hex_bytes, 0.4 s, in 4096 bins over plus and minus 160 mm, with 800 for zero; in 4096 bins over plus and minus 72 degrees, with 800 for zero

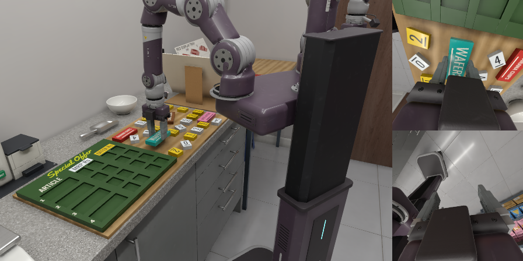R 607 270 1216, 0 100 0, 85 0 53, 94. L -156 523 1033, 0 100 0, -89 0 46, 45. Base. Camera 1493, -1 44 90, 100 2 0

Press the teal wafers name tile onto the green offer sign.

7F880A803800800800000B7A8FE6BC7FE7FD7FAA02800800800
